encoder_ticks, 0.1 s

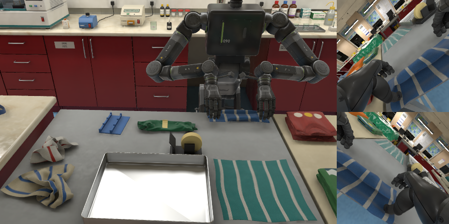R joints 33 37 -58 127 3 -82 62, 426 -111 824, 21 2 -98, 97 8 21, 63, tips 15 9 125, 21 87 125, 4 87 125, -12 87 122, -27 87 109. L joints 42 38 -71 126 2 -85 72, 425 100 824, 23 0 -97, -97 5 -23, 60, tips 15 -11 124, 21 -84 125, 4 -87 125, -13 -85 122, -28 -85 109. Torso joints 277. Base. Camera 1604 -273 1520, -86 -5 -51, -5 100 0
2419,2474,1387,3491,2078,1111,2753,63,15,9,125,21,87,125,4,87,125,-12,87,122,-27,87,109,2530,2483,1245,3485,2070,1080,2872,60,15,-11,124,21,-84,125,4,-87,125,-13,-85,122,-28,-85,109,277,0,0,2048

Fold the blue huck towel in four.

2402,2482,1381,3501,2045,1125,2767,57,15,12,125,21,82,125,4,82,125,-12,83,122,-27,84,109,2515,2493,1236,3495,2030,1097,2884,52,15,-14,124,21,-80,125,4,-82,125,-13,-82,122,-28,-83,109,277,0,0,2048
